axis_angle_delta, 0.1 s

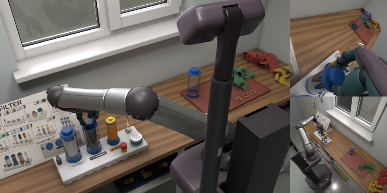R 475 357 1000, 1 0 -100, 34 -94 0, 33, tips 8 22 123, 24 68 125, 7 71 126, -10 43 56, -22 42 51. Base. Camera -507 595 1868, 70 -37 -61, -49 -87 -4

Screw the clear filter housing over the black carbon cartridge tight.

position: -0.1 0.0 0.1; rotation: -0.06 0.30 -0.95 0.9; gripper: 1.9; thumb: 0.2 0.2 0.0; index: 0.0 -0.1 0.0; middle: 0.0 -0.1 0.0; ring: 0.0 0.0 0.0; little: 0.1 -0.1 0.1
base: 0.0 0.0 0.0
